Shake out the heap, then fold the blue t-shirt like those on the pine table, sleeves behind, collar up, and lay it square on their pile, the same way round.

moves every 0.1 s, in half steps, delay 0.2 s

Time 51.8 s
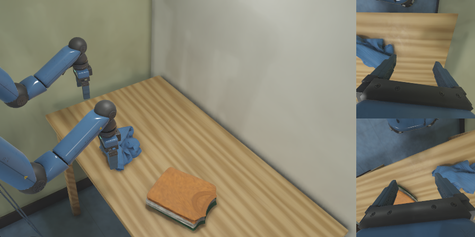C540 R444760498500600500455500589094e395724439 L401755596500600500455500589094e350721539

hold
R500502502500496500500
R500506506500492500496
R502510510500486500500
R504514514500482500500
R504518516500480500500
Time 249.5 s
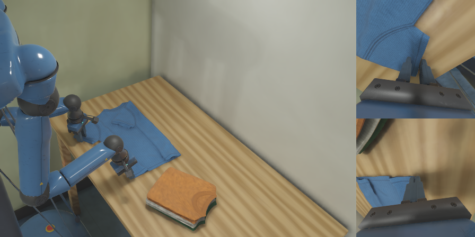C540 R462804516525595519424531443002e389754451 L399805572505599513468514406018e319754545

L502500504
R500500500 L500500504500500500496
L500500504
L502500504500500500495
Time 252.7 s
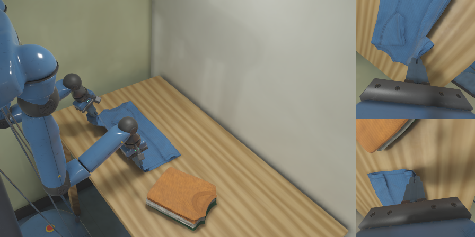C540 R471790522515598511422518441002e405756465 L415778587528592526446538425003e330756547

R516494512496500506500 L530494522502518504500
R516496512496500506500 L532496522502518506500
R516498512496500506500 L532496524502518506500
R516498512496500506500 L534496524502520506500
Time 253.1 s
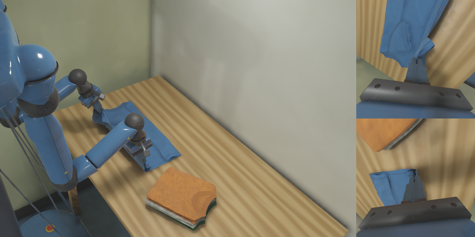C540 R474788525511599509421514440002e411756470 L421776592529593524436537433003e338756550

R518496514496500506500 L534496524500520508500
R518496512496500506500 L534498524500520508500
R516498512496500506500 L534498524502520506500
R516498512496500506500 L532498524502520506500
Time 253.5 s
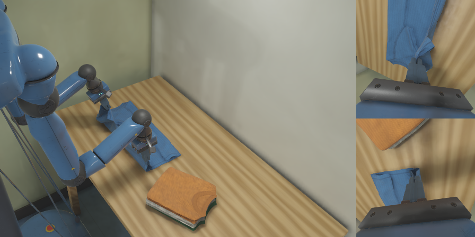C540 R478788528506600505421508440002e417755475 L429776597527594520424534444003e348756555

R516498512494500506500 L532498522502518506500
R516500512494500506500 L530502522500518508500
R514502512496500506500 L530506522498518510500
R514506510496500506500 L532512522496516510500
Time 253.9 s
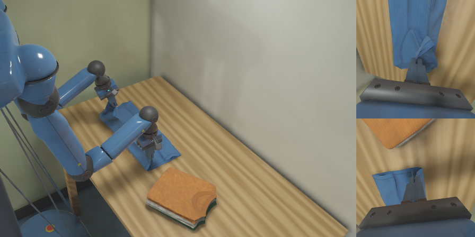C540 R482788530502600501420502440002e423753480 L436776603525596516415529456003e357754560

R516508510494500508500 L530516522496516510500
R516510512494500508500 L530520522496516510500
R514512512496500506500 L530522522496516510500
R514512510496500506500 L528524520498518510500
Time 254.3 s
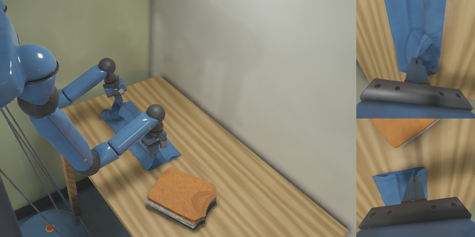C540 R485790533496600497420495440002e428751485 L443780608519598510408521466003e366751566

R514512508494500508500 L524524518498516510500
R510512506494500508500 L522524516498514510500
R510512506496500506500 L520522514496514510500
R510512508496500508500 L516522510496512512500
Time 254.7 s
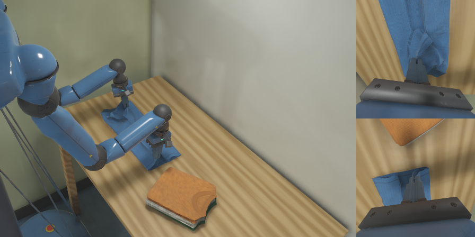C540 R488793535490599493421488440002e433748489 L448785612512599506403513478003e374747570

R508512506494500508500 L514522510498510514500
R508514506494500508500 L514524510498508514500
R508514506494500508500 L514524508496508514500
R508514506494500508500 L512524508496508514500
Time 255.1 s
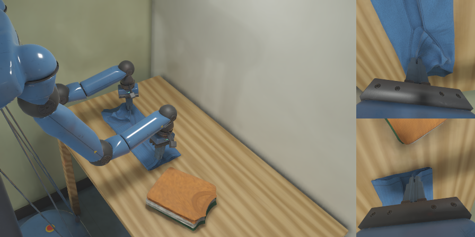C540 R490796537485598489422481441002e438745492 L452791615502600503401502485003e382742574

R506514504494500508500 L510524508498506514500
R506514504494500508500 L510522506498506512500
R506512504494500506500 L508520506498506510500
R504508502496500506500 L504516504498504508500
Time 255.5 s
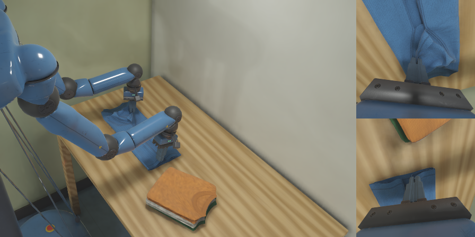C540 R492799538478596484423473442002e443741496 L454796616491600500401491490003e389736578

R502506500498500504500 L502512502498504506500
R500504500498500502500
hold
hold
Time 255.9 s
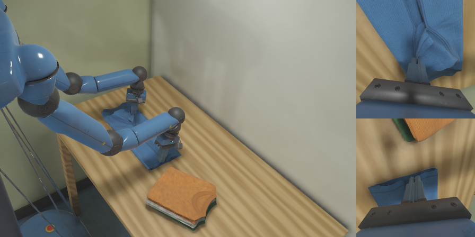C540 R492801538475595481424469442002e445739498 L455799617486599499401486493003e393732580

hold
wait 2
L502500502
L502500506
L502498510
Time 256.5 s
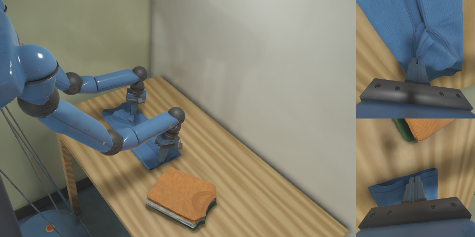C540 R492801538475595481424469442002e445739498 L455799617487599499401487493003e393732580

L504498510
L504500510
L500500508
L500498504
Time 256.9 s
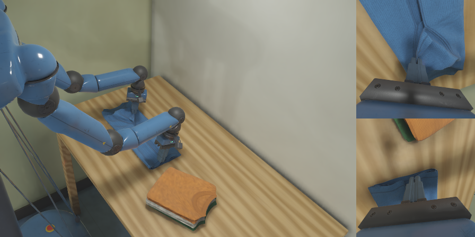C540 R492801538475595481424469442002e445739498 L456799619487599499401487493003e395730581

hold
hold
hold
hold
R502498502500500500510 L504500500500500502510
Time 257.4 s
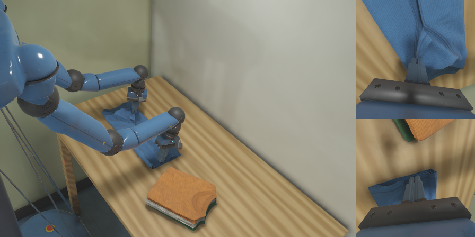C540 R492801538475595481424469442002e445739498 L456799620487599499401487493003e395730582

R506498504500500500516 L506498500500500502515
R508498504 L508498500
R506498504 L508500500
hold
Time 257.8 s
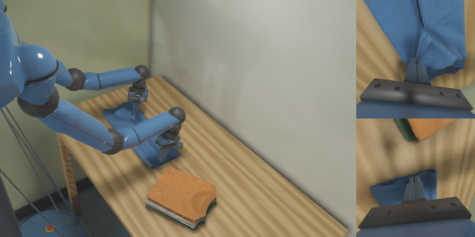C540 R493801539475595481424469442007e446738499 L457799620486599499401486493018e396728582

hold
hold
L500498498
R502494500502500498500 L500492500
R504488502504500496500 L502486500
